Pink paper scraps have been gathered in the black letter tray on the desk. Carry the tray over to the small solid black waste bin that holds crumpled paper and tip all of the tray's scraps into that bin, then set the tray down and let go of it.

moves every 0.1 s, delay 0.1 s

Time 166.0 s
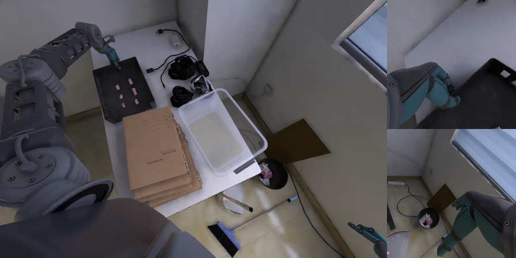C570 R622628203501600500560499580096t515488623i521606624m504606625r487607622e576512135 L385653410511594468528466410000t521471624i520460608m506466594r491471589e386578315 E537569

hold
hold
L501487502499500500500e502493503
L503472503497500499500
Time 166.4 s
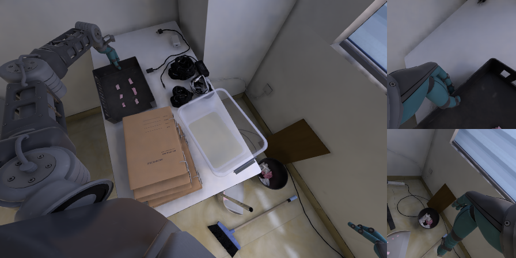C570 R622628203501600500560499580096t515488623i521606624m504606625r487607622e576512135 L385652410511594467528466410000t521471624i520460608m506466594r491471588e387577316 E537569

L508456505495502498500m500500502r499496505
L515451505494505498500m500499505r499493508
L526449504494508498500t501467485i499512492m500499506r499493509
L534452502494511498500r499492511
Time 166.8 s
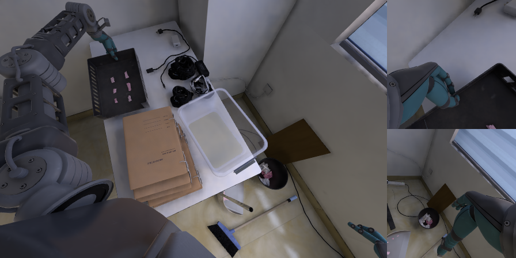C570 R622628203501600500560499580096t515488623i521606624m504606625r487607622e576512135 L391633412511592462522460411000t520469623i520458609m506464595r491467590e390572318 E537569

L542459497495514499500t502467486m500501505r499494509
L546465492496516500500m500502504r500499503
L549471486497518500500
L550476481497519499500
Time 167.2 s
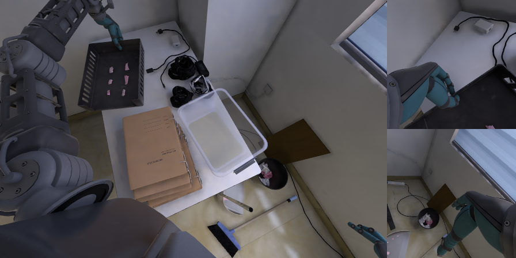C570 R622628203501600500560499580096t515488623i521606624m504606625r487607622e576512135 L409619409502590457502457410000t520469623i520458609m506464595r490463599e391569319 E537569

Re500501500 L549480477497520499500e496493498
L548482474497520500500m500502501r501506491
L548485471498520500500m500503501r501508488
L547487468498520500500m500504502r500508488
